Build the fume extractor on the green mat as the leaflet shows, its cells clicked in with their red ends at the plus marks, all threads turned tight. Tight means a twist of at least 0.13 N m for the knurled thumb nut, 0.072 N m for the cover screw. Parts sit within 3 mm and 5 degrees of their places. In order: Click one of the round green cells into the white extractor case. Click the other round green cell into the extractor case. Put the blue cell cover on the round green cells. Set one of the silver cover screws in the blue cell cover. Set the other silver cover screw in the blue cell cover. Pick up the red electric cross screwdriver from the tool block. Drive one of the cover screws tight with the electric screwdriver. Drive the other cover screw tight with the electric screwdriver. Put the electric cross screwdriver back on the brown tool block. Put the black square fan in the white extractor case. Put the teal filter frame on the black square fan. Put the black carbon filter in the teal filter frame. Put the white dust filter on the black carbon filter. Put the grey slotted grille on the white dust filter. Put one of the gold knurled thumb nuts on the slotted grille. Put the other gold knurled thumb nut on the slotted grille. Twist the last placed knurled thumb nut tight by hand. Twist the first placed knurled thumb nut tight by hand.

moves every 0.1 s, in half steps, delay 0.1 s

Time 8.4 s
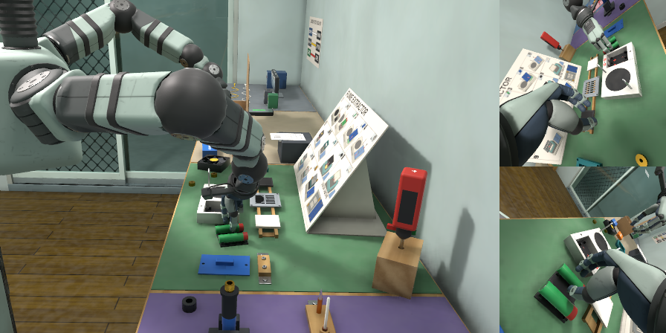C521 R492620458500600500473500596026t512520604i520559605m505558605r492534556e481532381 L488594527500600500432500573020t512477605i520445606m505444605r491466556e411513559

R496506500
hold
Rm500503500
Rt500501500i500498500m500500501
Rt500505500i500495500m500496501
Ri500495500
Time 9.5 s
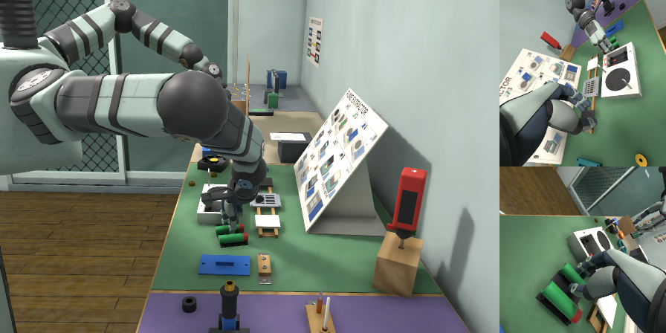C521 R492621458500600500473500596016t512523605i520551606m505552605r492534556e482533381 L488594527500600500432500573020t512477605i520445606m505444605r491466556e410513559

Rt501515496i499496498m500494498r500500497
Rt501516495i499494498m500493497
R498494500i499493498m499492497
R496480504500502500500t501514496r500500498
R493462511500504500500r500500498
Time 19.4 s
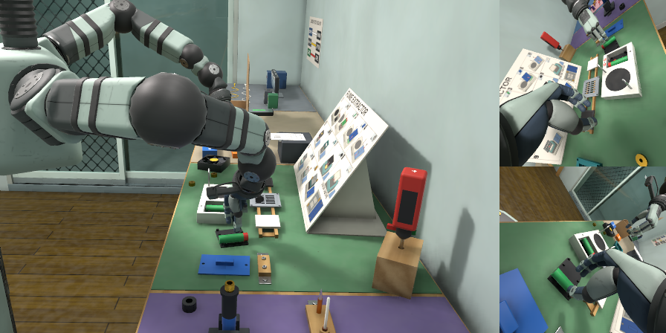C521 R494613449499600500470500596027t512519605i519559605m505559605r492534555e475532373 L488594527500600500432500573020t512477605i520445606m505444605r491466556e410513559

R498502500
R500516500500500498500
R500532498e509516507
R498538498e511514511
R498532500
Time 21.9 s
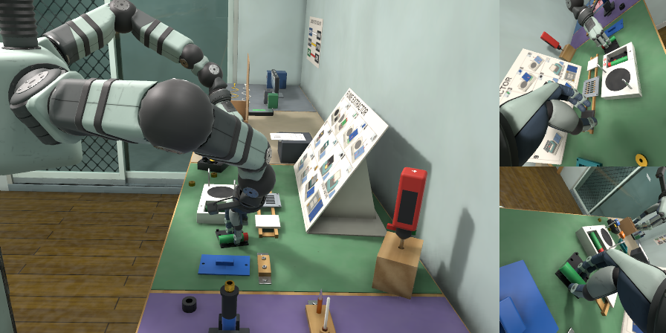C521 R495621449500600500470500596015t512524604i520552605m505552605r492534555e477535375 L488594527500600500432500573020t512477605i520445606m505444605r491466556e410513559

Rm500494497
R494488503500502500500t501514496i499493498
R493468507t501513496r500500498
R487456528500508500500r500500498
R477456557500518500500r500500498
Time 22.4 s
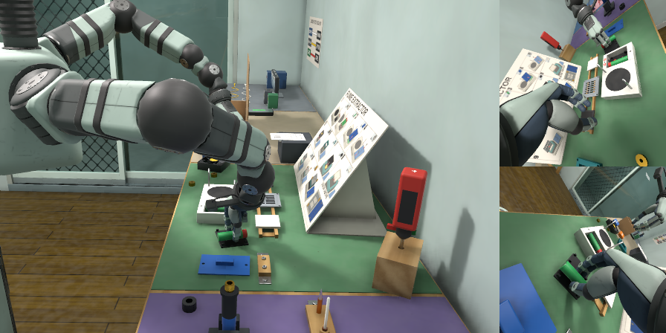C521 R494617450500600500472500596013t513527604i520553605m506553605r492534552e477533374 L488594527500600500432500573020t512477605i520445606m505444605r491466556e410513559

R467466582500526498500
R463478595500530498500r500501498
R462488589500528500500
R468496574502524500500
R480500549502516500500r500501498
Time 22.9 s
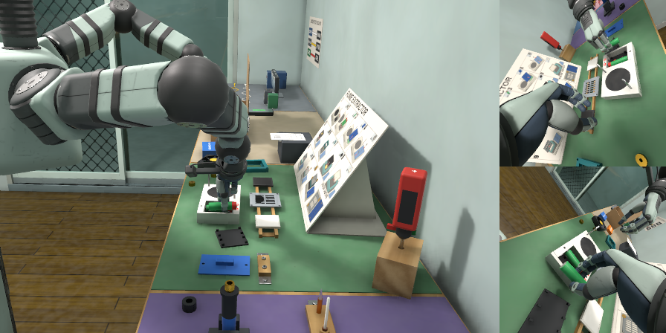C521 R486611471500600499495501600013t513527604i520553605m506553605r492535549e484527388 L488595527500600500432500573020t512477605i520445606m505444605r491466556e411513559

R488500521
hold
hold
hold
hold
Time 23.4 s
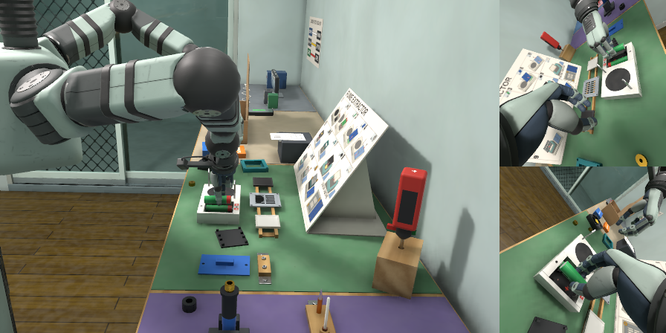C521 R485611475500600500500500600013t513527604i520553605m506553605r492535547e485527391 L488594527500600500432500573020t512477605i520445606m505444605r491466556e410513559

hold
R500500498
hold
hold
hold
R498508500500498498500e504510504
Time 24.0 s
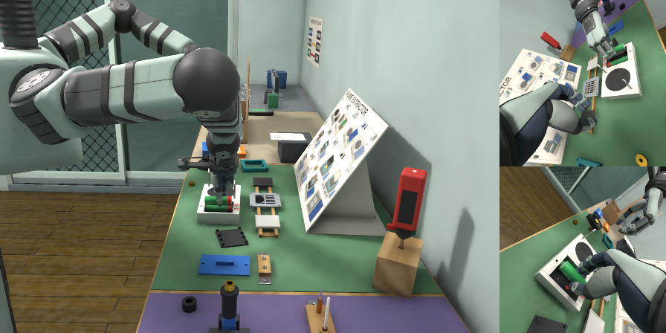C521 R485612475500600500499500600013t513527604i520553605m506553605r492535547e485527390 L488594527500600500432500573020t512477605i520445606m505444605r491466556e410513559

R498516500500496498500e506514503
R498520498
R498518498
R498510500500500498500
hold
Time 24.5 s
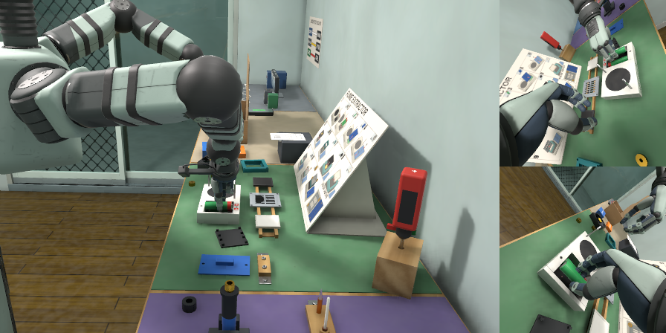C521 R485616475501600500498500600013t513527604i520553605m506553605r492535547e486530391 L488594527500600500432500573020t512477605i520445606m505444605r491466556e411512559

hold
hold
Rt501507498i499496499m499497499
Rt499500500i500499500m500499500
Rt500499500i500501500m500501500
hold
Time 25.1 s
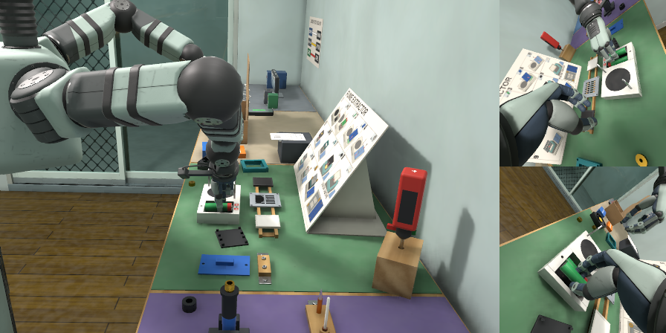C521 R485616475502600500498500600015t512526604i520553606m506553605r492535547e486530391 L488594527500600500432500573020t512477605i520445606m505444605r491466556e411512559

Rt500499500i500501500m500501500
Rt500498500i500501500m500501500
Rt500496500i500503500m500503500
Rt500495500m500503499
Rt500495500m500502499
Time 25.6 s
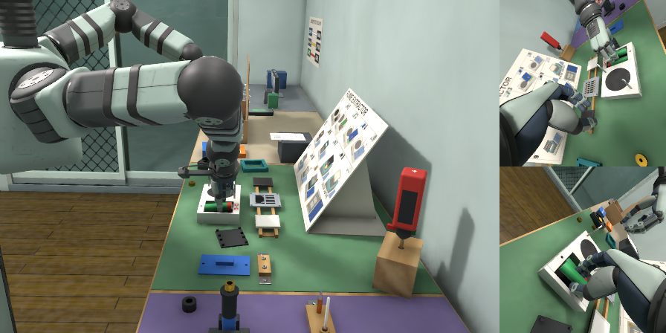C521 R485616475502600500498500600019t513525604i520556606m506556605r492535547e486529391 L488594527500600500432500573020t512477605i520445606m505444605r491466556e411512559

Rt500494501
R498494498500502502500
R498482498500504504500t500494501m500499501
R496480498
R496488500500502500500t500498500r500499502
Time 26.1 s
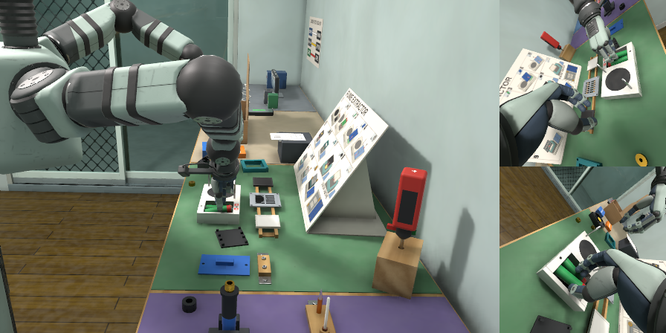C521 R485614475500600500500500600025t512520604i520557605m506557605r492535547e486528390 L488594527500600500432500573020t512477605i520445606m505444605r491466556e411512559

Rt500501500m500501500r500499504
Rt500502500m500501500r500499505
Rr500499505
Rr500500504
Rr500500503
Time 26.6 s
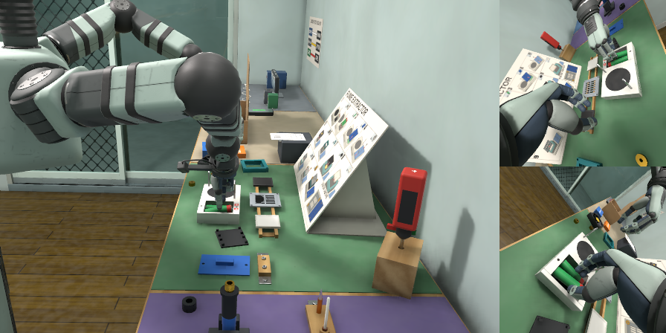C521 R485613475500600500500500600024t513521604i520557605m506558605r492534553e486528390 L488594527500600500432500573020t512477605i520445606m505444605r491466556e411512559

R496498500
hold
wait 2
Rt500503500i500496500m500496500
R498502500t500505500i500494500m500495500
R498504500i500494500m500495500
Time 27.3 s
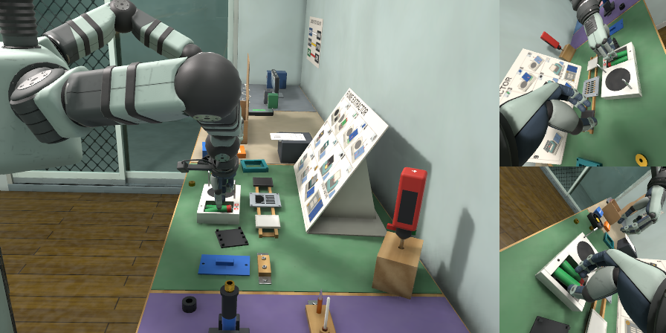C521 R485613475500600500500500600019t513523604i520554606m506555605r492534555e486528391 L488594527500600500432500573020t512477605i520445606m505444605r491466556e411512559

R498504500t500504500i500494500m500495500
R498502500500500502500t500504500i500495500m500495500
R498502500t500504500m500495500
R498504500t500504500
R498506500t500504499i499497499m499497499
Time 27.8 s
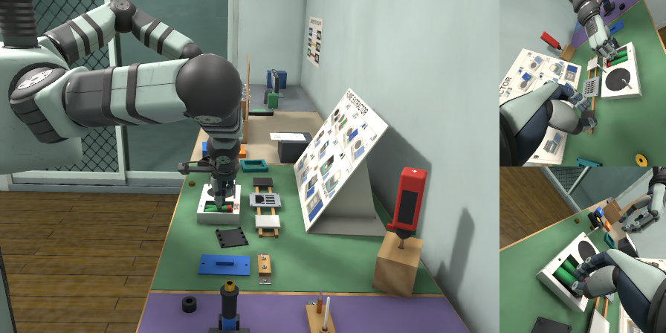C521 R485614475499600500500500600006t513529604i520548606m506548606r492534555e486529391 L488594527500600500432500573020t512477605i520445606m505444605r491466556e411512559

R498510498t501509497i499493498m499495498r500500499
R498514498t500505498i499495498m499496498r500500498
R498518498i500498499
R498520498r500500498
R498508496
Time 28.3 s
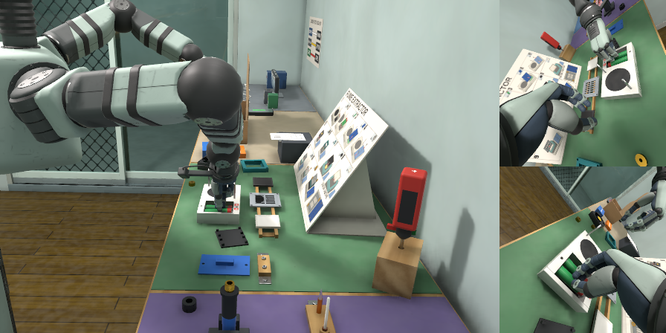C521 R485617476499600500500500600000t512531603i519543604m505546604r492534553e487530392 L488594527500600500432500573020t512477605i520445606m505444605r491466556e411512559

R494496497
R486494498
R478494499
R482502498
R490512499t501502500
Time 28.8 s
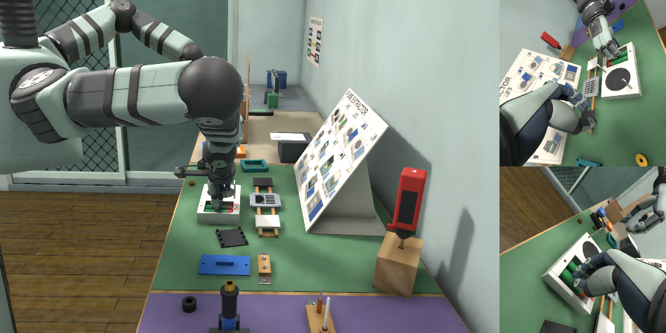C521 R482616475499600500500500600000t513534603i520543604m505544603r492534552e486530391 L488594527500600500432500573020t512477605i520445606m505444605r491466556e411512559

R498518500t501503499m500499500
R498522498t501501500m500501501
hold
hold
R498510498
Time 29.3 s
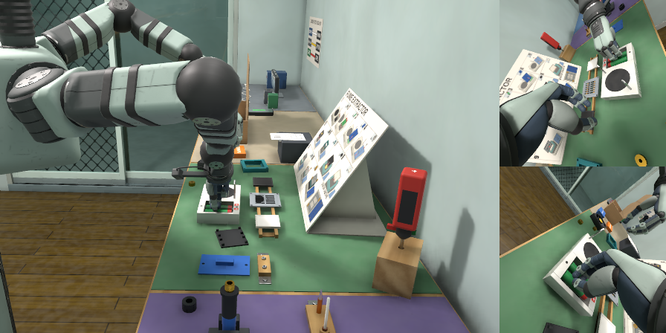C521 R482617475500600501500499600000t513534603i520543604m505543603r492534552e487530392 L488594527500600500432500573020t512477605i520445606m505444605r491466556e411513559

R502498498
R520494498
R536494498
R526502499t500503499m500499500
R508512499t500504499i499499500r500501499
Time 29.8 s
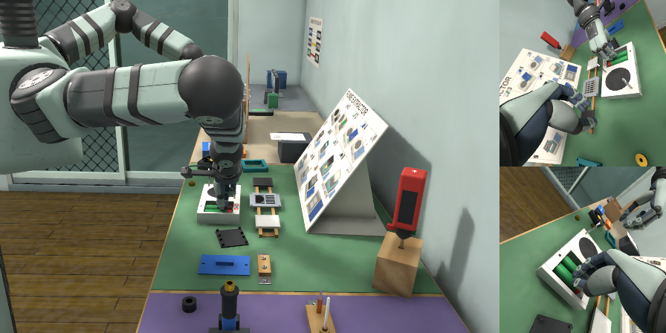C521 R488616475499600500500500600000t513535603i520543604m505544603r492534552e486529392 L488594527500600500432500573020t512477605i520445606m505444605r491466556e411512559

R498518500t499496502i500504502m501504502r500500503
R498522498t500501500i500501500m501502501
R500524498t500502500i500499500m500501501r500500501
Ri500498499
Rr500500498
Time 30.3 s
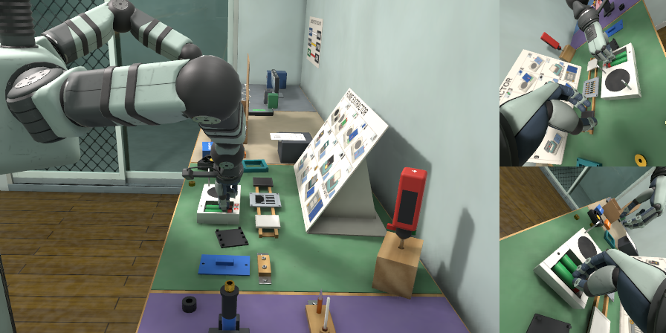C521 R487617475500600501500499600000t512534603i519544604m505545604r492534553e487530392 L487594527500600500432500573020t512477605i520445606m505444605r491466556e411513559

Rr500500498
R500520498r500500498
R500500496t501499500i500503500m500502500r500500499e497504494
R499478494t500492501i500509501m501508501r500500502e492496485
R501468476t500487501i500513501m500511501r500499504
R498470448t500488501m500510501
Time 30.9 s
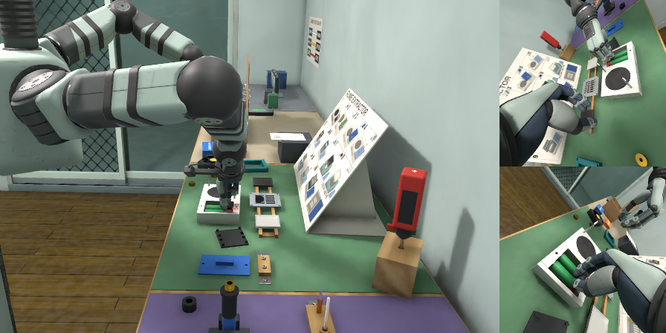C521 R488613474499600500500500600011t513528604i520552605m505552605r492534554e485529389 L488595527499600500432500573020t512477605i520445606m505444605r491466556e411513559

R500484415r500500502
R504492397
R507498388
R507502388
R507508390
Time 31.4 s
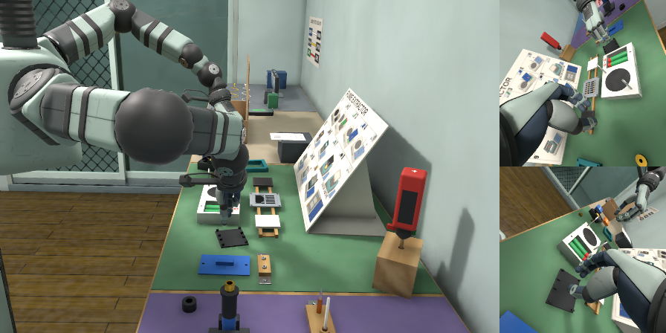C521 R490611448499600501500499600024t513521604i520557605m505558605r492534556e467541363 L488594527500600500432500573020t512477605i520445606m505444605r491466556e410513559

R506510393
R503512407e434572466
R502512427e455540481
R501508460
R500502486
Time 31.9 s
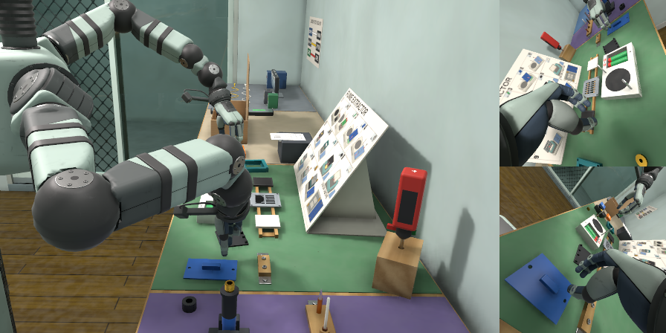C521 R491615427499600501500499600024t513521604i520557605m505558605r492534556e451557354 L488594527500600500432500573020t512477605i520445606m505444605r491466556e411513559

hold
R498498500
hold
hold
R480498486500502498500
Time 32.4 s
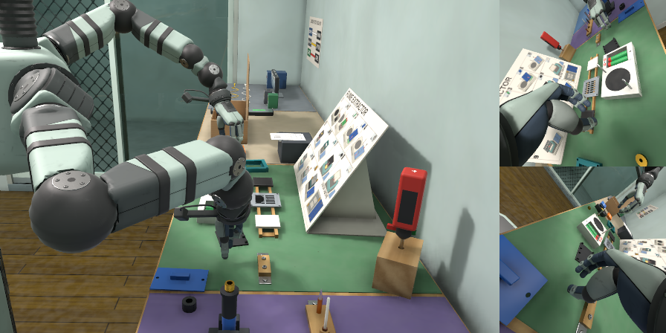C521 R491615427499600500500500600024t513521604i520557605m505558605r492534556e451557354 L488594527500600500432500573020t512477605i520445606m505444605r491466556e411513559

R463498472
R447498462500502500500
R441498457500504500500e434520484
R447500462e435500481
R458500471498502500500e452490486
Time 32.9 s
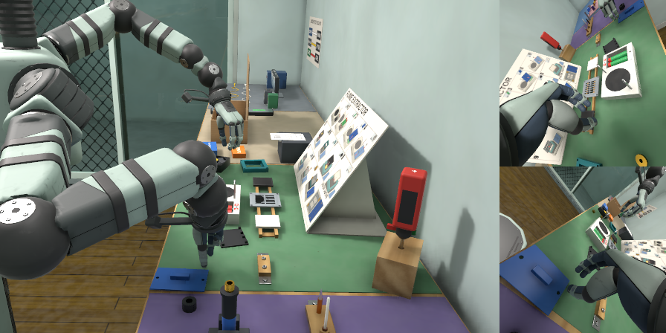C521 R479614417500600500503500600024t513521604i520557605m505558605r492534556e435564350 L488594527500600500432500573020t512477605i520445606m505444605r491466556e411513559

R478498484e477492493
hold
hold
hold
R486500498e487492495
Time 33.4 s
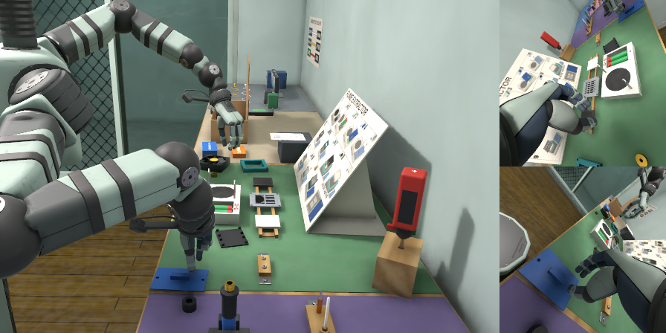C521 R477614415500600499503501600024t513521604i520557605m505558605r492534556e432563349 L488595527500600500432500573020t512477605i520445606m505444605r491466556e411513559

R473500495e477486493
R469498494e473488493
R473498495e477488495
R484498498
hold
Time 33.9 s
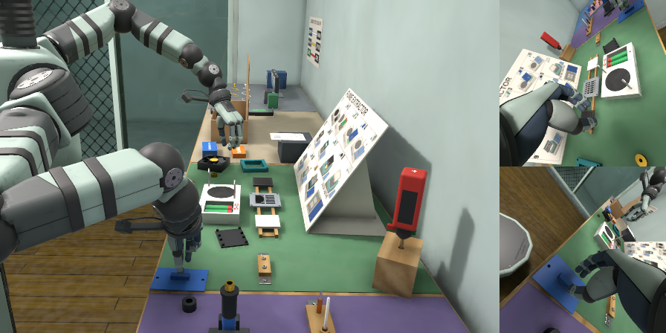C521 R471614414500600499503501600024t513521604i520557605m505558605r492534556e426560347 L488594527500600500432500573020t512477605i520445606m505444605r491466556e411513559

hold
hold
R496514500502500500500
R496530500
R496534500
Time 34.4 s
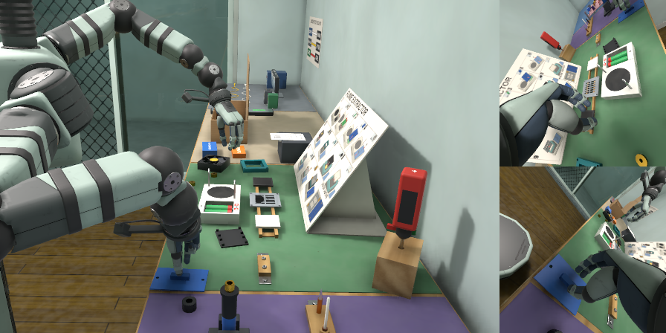C521 R471618414500600500503500600024t513521604i520557605m505558605r492534556e425561347 L488594527500600500432500573020t512477605i520445606m505444605r491466556e411513559

R498528500
R498516500
R498506500
hold
hold
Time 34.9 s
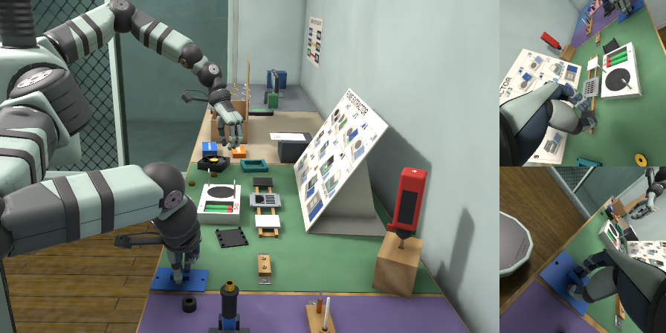C521 R471621414500600500503500600024t513520604i520557605m505557605r492534556e426561348 L488594527500600500432500573020t512477605i520445606m505444605r491466556e411513559

Rt499501500i501499500m500498500
Rt499504500i500496500m500495500
hold
Ri500495500m500495500
Rt499505500i500495500m500495500
Ri500495500m500495500
Rt499505500i500495500m500495500
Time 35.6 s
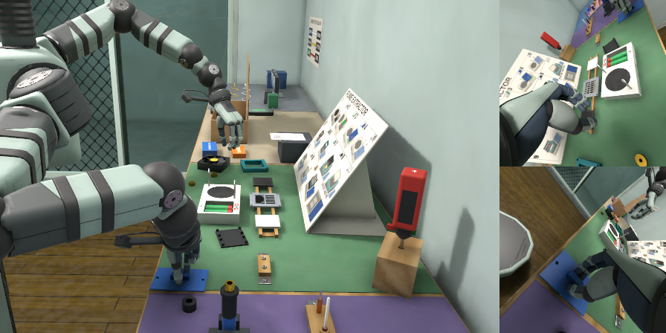C521 R471621414500600500503500600017t513522605i520552605m505550605r492534556e426561348 L488594527500600500432500573020t512477605i520445606m505444605r491466556e411513559

Rt500506500i500495500m500500499
Rt500508500i500499500
Rt500509499
Rt499510499
Rt499511498
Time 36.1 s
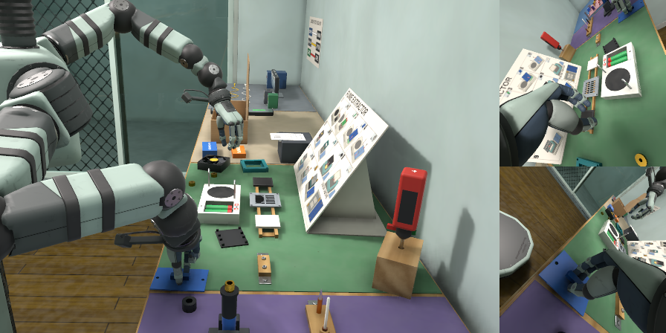C521 R471621414500600500503500600014t513523606i520550606m505550605r492534556e426561348 L488594527500600500432500573020t512477605i520445606m505444605r491466556e411513559

Rm500501500
Rt500511498
Rt500509499
Rt500504499i500497499
Rt501510497i499494498m500497499r500500499
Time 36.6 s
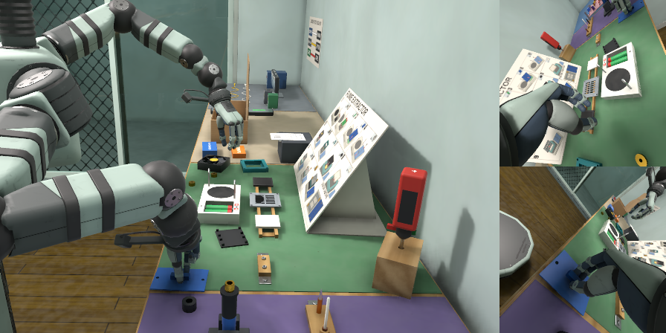C521 R471621414500600500503500600008t513529605i520549606m505550605r492534555e426561348 L488594527500600500432500573020t512477605i520445606m505444605r491466556e411513559

Rt501516494i498491497m500494498r500500497
R496504502t502520492i498490496m500493497
R499490508i498490496
R500472520i498489496m500494497r500500498
R508462549t502518493m499493497r500500498
R514466581500498500500r500500498
R520474600
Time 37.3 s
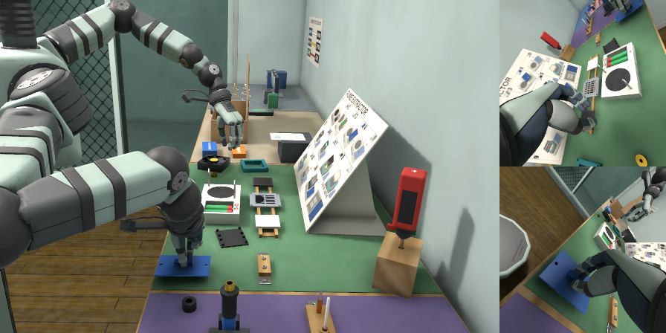C521 R473615424500600500502500600007t512530605i520549606m505550605r492534551e435559349 L488594527500600500432500573020t512477605i520445606m505444605r491466556e411513559

R521480606r500500498
R521484606
R519486607502498500500
R521488608r500501498
R521490608
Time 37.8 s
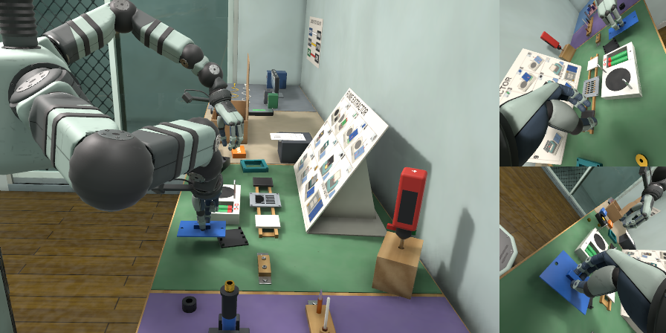C521 R479611451499600500501500600007t512530605i520549606m505550605r492534549e468542363 L488594527500600500432500573020t512477605i520445606m505444605r491466556e411513559

R521494610502500498500
R519496607
R515496593t503518493r500501499e556478596
R512496571502498500500
R504498538
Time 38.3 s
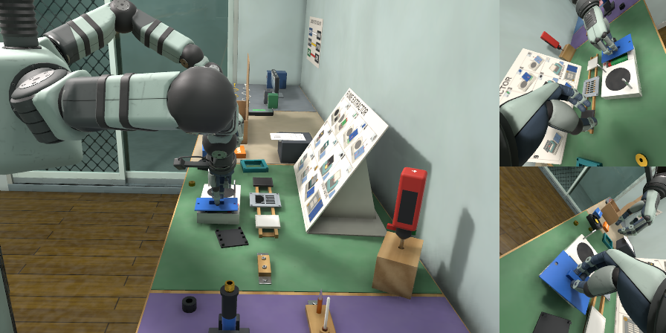C521 R484611476500600500500500600007t512530605i520549606m505550605r492536547e486532389 L488595527500600500432500573020t512477605i520445606m505444605r491466556e411513559

R499498512
hold
hold
hold
hold
R500500500
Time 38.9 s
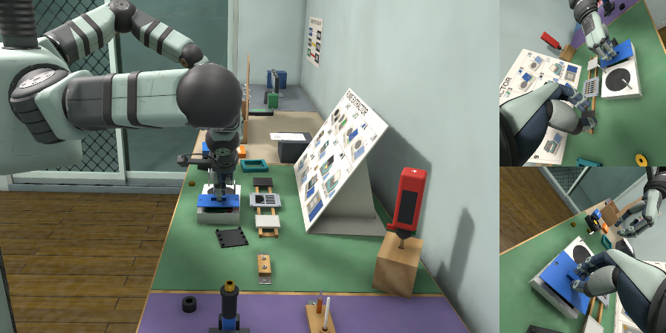C521 R485611478500600500500500600007t512530605i520549606m505550605r492536547e486532390 L488594527500600500432500573020t512477605i520445606m505444605r491466556e410513559

hold
hold
R498498500
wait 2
R498502500500504500500
R498506498500506500500
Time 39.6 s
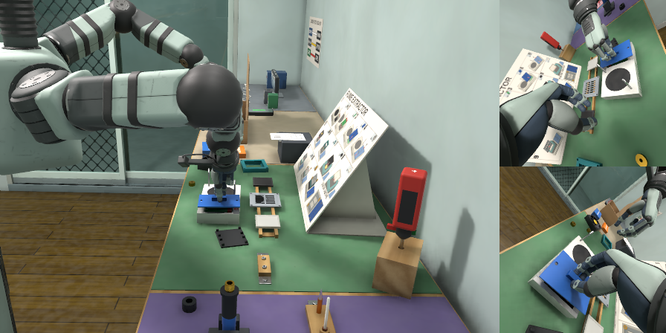C521 R485611478500600501501499600007t512530605i520549606m505550605r492536547e486532390 L488594527500600500432500573020t512477605i520445606m505444605r491466556e410513559

R498508498500506500500
R498510498500506500500
R498512500
R498510500
R498506500
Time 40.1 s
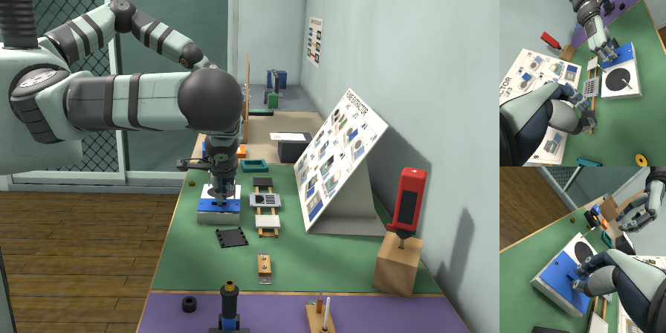C521 R485614478499600501505500600007t512530605i520549606m505550605r492536547e487533391 L488594527500600500432500573020t512477605i520445606m505444605r491466556e410513559

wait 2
Rt502509497i499494498m500496498
Rt500499500i500499500m500499500
Ri500501500m500501500
hold
Rt500499500i500501500m500501500
Ri500502500m500502500
Rt500494500i500506500m500505500
Rt500492500i500508499m500507500r500499504
